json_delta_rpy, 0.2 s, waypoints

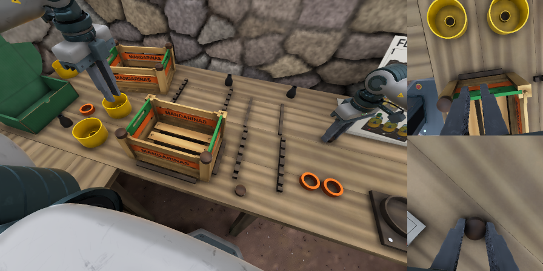R 679 -256 14, 0 0 -100, -65 76 0, 33. L 385 440 215, 0 0 -100, 100 9 0, 18. Base. Head 24 53. Camera 122 31 560, 54 24 -80, 40 -92 0

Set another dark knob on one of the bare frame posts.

{"right": {"position": {"x": 0.1, "y": 0.3, "z": 0.2}, "grip": 0.18}, "base": {"forward": 0.1, "left": 0.0, "turn_left": 0.0}}
